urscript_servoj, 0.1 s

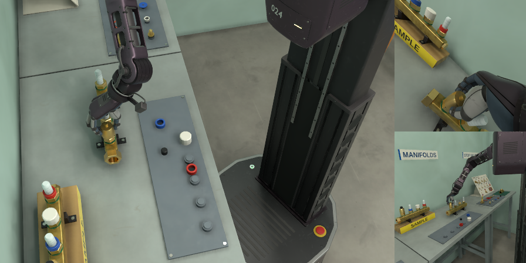R joints 75 47 -122 101 22 -59 115, 484 -235 114, 0 0 -100, 92 -40 0, 28, tips 12 18 104, 20 59 105, 5 59 105, -8 34 48, -18 34 43. Torso joints 850. Base. Camera 786 498 1123, -38 -46 -80, -77 63 0
servoj([1.3022, 0.8262, -2.1337, 1.7697, 0.3865, -1.0364, 2.0149])
rq_move(166)
set_thumb([0.012, 0.018, 0.104])
set_index([0.020, 0.059, 0.105])
set_middle([0.005, 0.059, 0.105])
set_ring([-0.008, 0.034, 0.048])
set_little([-0.018, 0.034, 0.043])
set_torso([0.850])
set_base([0.000, 0.000, 0.0000])

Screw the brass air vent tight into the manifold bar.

servoj([1.2720, 0.6959, -2.0597, 1.6756, 0.6353, -1.3332, 2.3273])
rq_move(212)
set_thumb([0.015, 0.036, 0.100])
set_index([0.019, 0.050, 0.103])
set_middle([0.005, 0.050, 0.102])
set_base([0.000, 0.000, -0.0006])
